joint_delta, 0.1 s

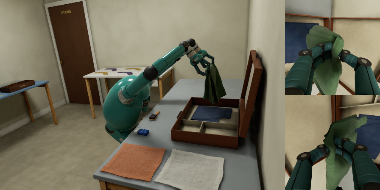R joints 155 53 -82 70 -92 88 49, 670 -109 1163, 64 0 -77, -77 -1 -64, 3, tips 0 -11 145, 12 9 146, -12 9 145. L joints 156 50 -84 66 -91 87 49, 676 86 1161, 64 0 -77, 77 -2 64, 3, tips 0 14 144, 12 -6 144, -12 -6 144. Torso joints 312. Base. Camera 845 -1533 1506, -40 86 -31, 91 39 -10

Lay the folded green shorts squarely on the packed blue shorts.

R488492498483491485497497t500532479i500475486m500475487 L488487498473493487485497t500471483i500520489m500521488 B500500500
